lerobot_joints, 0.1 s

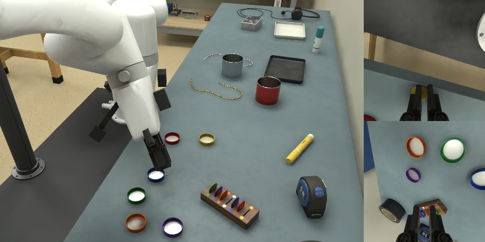R joints 57 -20 3 141 -34 65 -126, 327 -81 116, 44 -29 -85, -29 85 -44, 14. L joints 58 -58 -11 174 -11 63 -106, 195 182 27, 1 0 -100, -30 95 -1, 7. Camera 514 -540 552, -24 78 -58, 96 28 -1
{"right_j1.pos": 57.1, "right_j2.pos": -19.6, "right_j3.pos": 3.3, "right_j4.pos": 140.8, "right_j5.pos": -34.1, "right_j6.pos": 65.2, "right_j7.pos": -126.4, "right_grip.pos": 15, "left_j1.pos": 57.5, "left_j2.pos": -57.9, "left_j3.pos": -11.3, "left_j4.pos": 174.0, "left_j5.pos": -10.9, "left_j6.pos": 63.3, "left_j7.pos": -106.0, "left_grip.pos": 8}

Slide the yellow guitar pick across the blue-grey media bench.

{"right_j1.pos": 57.1, "right_j2.pos": -19.6, "right_j3.pos": 3.3, "right_j4.pos": 140.8, "right_j5.pos": -34.0, "right_j6.pos": 65.2, "right_j7.pos": -126.4, "right_grip.pos": 15, "left_j1.pos": 58.3, "left_j2.pos": -58.7, "left_j3.pos": -10.5, "left_j4.pos": 174.8, "left_j5.pos": -10.1, "left_j6.pos": 63.8, "left_j7.pos": -105.1, "left_grip.pos": 10}
